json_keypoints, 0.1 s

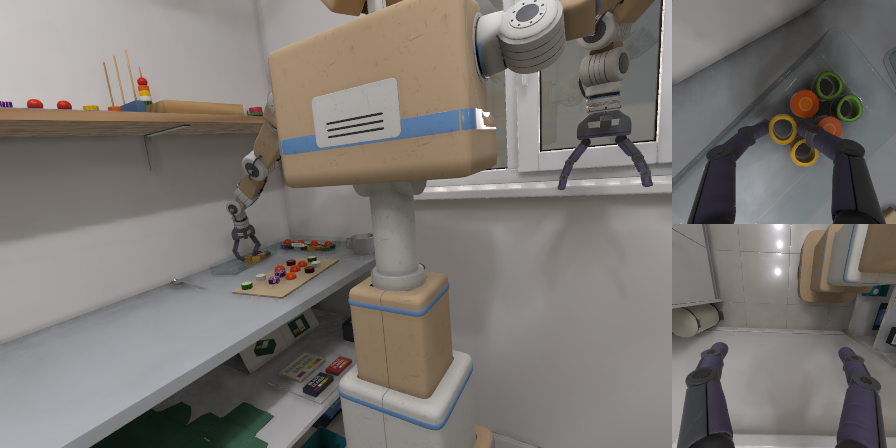R 248 -381 262, 0 0 -100, 0 100 0, 126, tips 0 -74 146, 0 74 147. L 210 791 24, 23 23 -95, 88 -47 10, 29, tips 0 22 146, 0 -24 147. Base. Camera -714 -371 381, 79 59 -18, 58 -81 -12
{"right": {"points": [247.9, -381.2, 382.4, 247.6, -454.2, 262.4, 247.8, -308.1, 262.4], "thumb": [0.0, -74.4, 146.1], "index": [0.0, 73.6, 146.7]}, "left": {"points": [182.0, 763.4, 137.9, 230.9, 779.2, 26.7, 188.1, 802.3, 21.9], "thumb": [0.0, 21.8, 146.1], "index": [0.0, -23.7, 146.7]}, "base": [0.0, 0.0, 0.000]}

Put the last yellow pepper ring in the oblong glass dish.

{"right": {"points": [248.4, -381.6, 382.3, 248.1, -454.5, 262.2, 248.2, -308.4, 262.3]}, "left": {"points": [182.2, 763.3, 138.0, 224.8, 782.6, 26.2, 194.8, 798.8, 22.8], "thumb": [0.0, 18.8, 145.1], "index": [0.0, -16.9, 145.1]}}
